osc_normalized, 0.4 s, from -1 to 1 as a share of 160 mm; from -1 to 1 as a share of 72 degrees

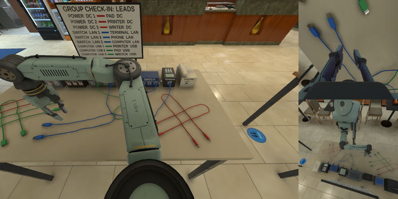R 552 435 871, 1 0 -100, 95 -30 1, 31. Base. Head 0 46. Camera 236 0 1294, 70 0 -72, 0 -100 0

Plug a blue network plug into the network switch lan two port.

[-0.448, 0.364, -0.015, 0.001, -0.002, 0.331, 0.49, 0.000, 0.000, 0.000, 0.000, 0.000]
